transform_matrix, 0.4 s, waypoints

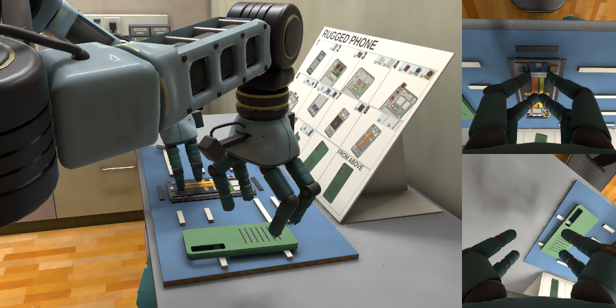R 423 -290 115, 4 3 -100, -50 87 1, 63, tips 19 -40 123, 19 39 123, -19 40 123, -19 -39 122. L 375 7 41, 19 1 -98, -1 100 0, 22, tips 19 19 131, 19 -20 132, -19 -6 130, -19 6 130. Base. Camera 264 -749 384, 23 90 -36, 97 -24 2
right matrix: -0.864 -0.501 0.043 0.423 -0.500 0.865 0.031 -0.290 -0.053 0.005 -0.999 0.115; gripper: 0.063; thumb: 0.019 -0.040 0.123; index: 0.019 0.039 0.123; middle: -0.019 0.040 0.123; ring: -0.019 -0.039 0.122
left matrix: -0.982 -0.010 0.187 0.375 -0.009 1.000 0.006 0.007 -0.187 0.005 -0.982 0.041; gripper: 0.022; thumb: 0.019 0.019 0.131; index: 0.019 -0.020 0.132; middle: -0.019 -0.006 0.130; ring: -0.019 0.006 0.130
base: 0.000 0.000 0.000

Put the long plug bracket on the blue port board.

right index: 0.019 0.040 0.123
left matrix: -0.982 -0.010 0.188 0.375 -0.009 1.000 0.006 0.007 -0.188 0.004 -0.982 0.041; gripper: 0.027; thumb: 0.019 0.022 0.131; index: 0.019 -0.022 0.131; middle: -0.019 -0.022 0.131; ring: -0.019 0.022 0.131
